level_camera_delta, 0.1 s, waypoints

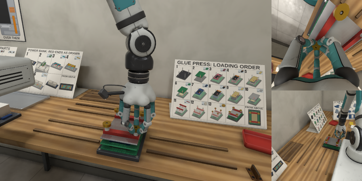R 13 264 424, 0 100 0, 59 0 80, 20, tips 0 -19 145, 16 -5 145, 9 14 145, -11 15 145, -18 -6 145. Base. Camera 361, 1 32 95, 100 -4 0

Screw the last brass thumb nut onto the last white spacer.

R501501499500573500486t499518489i478512484m490479486r509474482l527510480 B500500500
